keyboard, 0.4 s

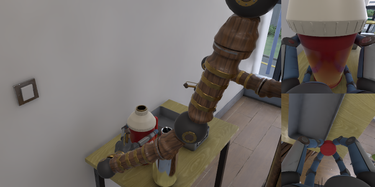R 338 840 1249, 0 100 -1, 89 0 45, 48, tips 0 -34 178, 34 0 178, 0 34 178, -33 0 178. L -2 869 1047, 50 18 85, 68 -69 -25, 165, tips 0 94 180, 90 -5 180, 6 -91 179, -88 6 180. Base. Camera 981, 0 50 87, 100 1 0

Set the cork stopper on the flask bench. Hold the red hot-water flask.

R> d66 f53 w39 e8 x15 L> x15 index 0 5 -1 middle -3 -1 0 ring 1 -3 -1
